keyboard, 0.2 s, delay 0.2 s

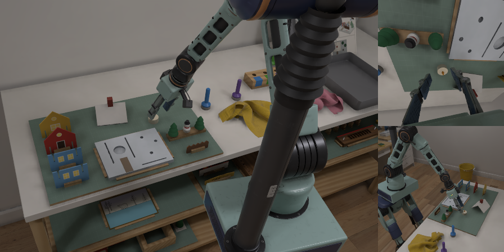R -32 809 995, -30 91 28, -69 0 -72, 60. Base. Camera 884, 6 66 75, 100 -8 0

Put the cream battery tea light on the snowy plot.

> a11 f15 w7 i1
